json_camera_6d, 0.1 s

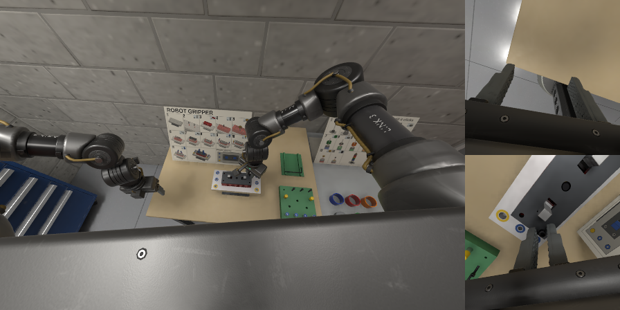R 82 90 737, 0 50 86, -76 -56 33, 14. L -334 158 655, 0 51 86, 100 -6 3, 76. Base. Camera 794, 0 -51 -86
{"right": {"position": [0.082, 0.090, 0.737], "rotation": [-0.650, 0.655, -0.385, -0.760, -0.562, 0.326], "gripper": 0.014}, "left": {"position": [-0.334, 0.158, 0.655], "rotation": [-0.063, -0.859, 0.509, 0.998, -0.056, 0.029], "gripper": 0.076}, "base": [0.000, 0.000, 0.000]}

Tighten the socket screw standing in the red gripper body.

{"right": {"position": [0.082, 0.090, 0.737], "rotation": [-0.650, 0.655, -0.386, -0.760, -0.562, 0.326], "gripper": 0.000}, "left": {"position": [-0.334, 0.158, 0.655], "rotation": [-0.063, -0.859, 0.509, 0.998, -0.056, 0.029], "gripper": 0.076}, "base": [0.000, 0.000, 0.000]}
